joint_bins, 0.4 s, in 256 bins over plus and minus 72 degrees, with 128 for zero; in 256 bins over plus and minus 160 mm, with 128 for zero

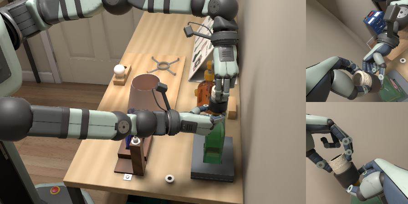R joints 90 -17 47 45 -8 24 30, 662 244 988, 25 95 -20, 97 -26 -1, 14, tips 13 21 104, 13 58 105, 5 38 53, -8 36 46. L joints 109 21 17 28 -38 -68 -42, 664 248 1047, 1 0 -100, -46 89 0, 30, tips 14 -17 105, 20 -59 105, 5 -60 105, -9 -36 47. Torso joints 726. Base. Camera 829 -372 1545, -38 67 -64, 89 46 -5

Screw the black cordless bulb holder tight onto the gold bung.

128 128 128 128 128 128 128 0 128 128 128 128 128 128 128 128 128 128 128 128 130 128 124 131 127 132 131 99 127 148 134 129 117 131 128 118 131 128 128 128 128 128 128 128
